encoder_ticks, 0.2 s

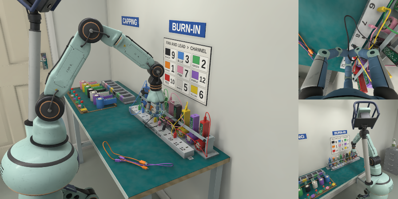R joints 13 17 103 4 48 -6, 452 -104 144, 3 0 -100, 98 -17 3, 0, tips 0 -6 135, 6 4 134, -5 3 135. Torso joints 208. Base. Camera -134 -1077 683, 45 81 -37, 87 -49 -1
2196,2241,3220,2091,2598,1985,0,0,-6,135,6,4,134,-5,3,135,208,0,0,2048

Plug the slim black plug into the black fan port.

2197,2242,3221,2091,2596,1984,0,0,3,128,-4,-2,126,6,-3,127,208,0,0,2048
